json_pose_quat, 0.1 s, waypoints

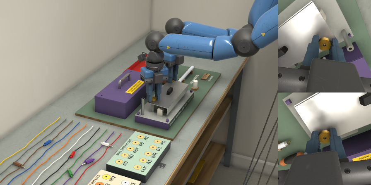R 497 -201 110, 0 0 -100, 71 70 0, 22. L 591 -37 110, 0 0 -100, 96 29 0, 23. Base. Camera 788 1435 873, -9 -89 -45, -100 8 2
{"right": {"position": [0.497, -0.201, 0.110], "rotation": [0.000, 0.385, 0.923, 0.002], "gripper": 0.022}, "left": {"position": [0.591, -0.037, 0.110], "rotation": [0.000, -0.597, -0.802, 0.002], "gripper": 0.023}, "base": [0.000, 0.000, 0.000]}

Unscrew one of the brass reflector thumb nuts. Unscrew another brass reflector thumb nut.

{"right": {"rotation": [0.000, 0.383, 0.924, 0.002], "gripper": 0.000}, "left": {"position": [0.591, -0.035, 0.110], "rotation": [0.001, -0.596, -0.803, 0.002], "gripper": 0.000}}
